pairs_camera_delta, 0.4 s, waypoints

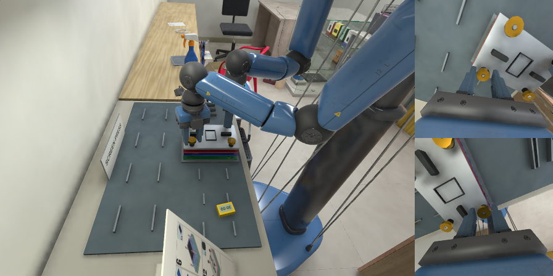R 78 -64 796, -6 73 68, 19 -66 73, 36. L -50 3 712, -6 73 68, 93 -21 31, 36. Base. Camera 593, 6 -73 -68

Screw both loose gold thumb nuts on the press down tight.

R: position x=+0 y=+0 z=+0 rotation rx=+0.5 ry=-7.6 rz=-6.6 | L: position x=+1 y=+0 z=+1 rotation rx=+0.6 ry=-7.3 rz=-6.8 | base forward=+0 left=+0 turn_left=+0.0
